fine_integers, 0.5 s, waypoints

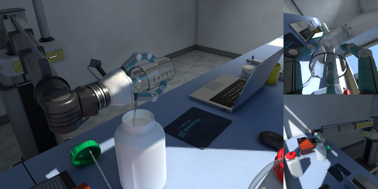R 1002 65 340, -1 100 1, 86 0 50, 63, tips 0 -42 147, 31 18 146, -35 20 146. Camera 1446 -327 593, -69 55 -47, 65 76 -7
100180,6465,34033,-9012,-15784,-15859,6280,0,-4215,14666,3121,1817,14632,-3453,2006,14647

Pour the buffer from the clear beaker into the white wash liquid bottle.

100181,4970,39065,-7927,-13844,-17090,4834,0,-2151,14151,943,562,13739,-1007,607,13748
